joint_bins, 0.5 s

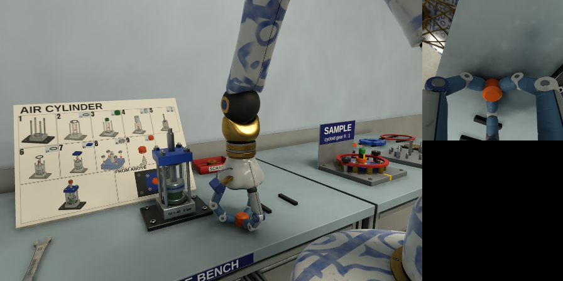R joints -22 24 -15 132 15 26 1, 392 54 853, 0 0 -100, 100 -10 0, 22, tips 0 -20 131, 16 9 132, -17 9 132. Torso joints 527. Base. Camera 25 334 1126, 85 -49 -20, -51 -86 -4

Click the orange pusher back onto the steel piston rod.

113 94 113 122 105 167 149 13 128 130 127 126 127 126 130 127 126 128 128 128 128
